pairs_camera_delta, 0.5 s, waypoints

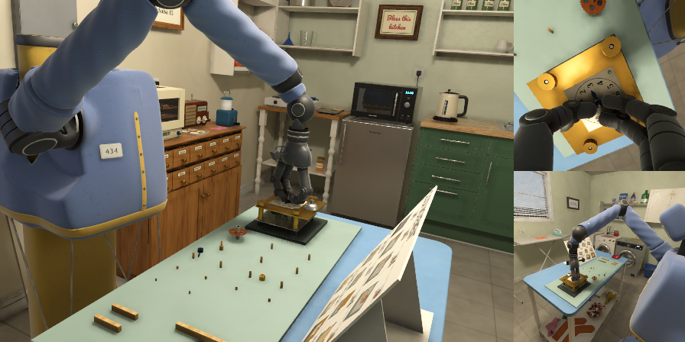R 96 85 1180, -9 96 26, -53 -27 80, 4, tips 0 -15 158, 15 13 161, -15 10 160. Base. Camera 472, 8 -96 -26

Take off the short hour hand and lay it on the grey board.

position x=+0 y=-28 z=-14 grip=-3 thumb thumb_x=+0 thumb_y=+2 thumb_z=-1 index index_x=+0 index_y=-3 index_z=-1 middle middle_x=+0 middle_y=+0 middle_z=+0 | base forward=+0 left=+0 turn_left=+0.0
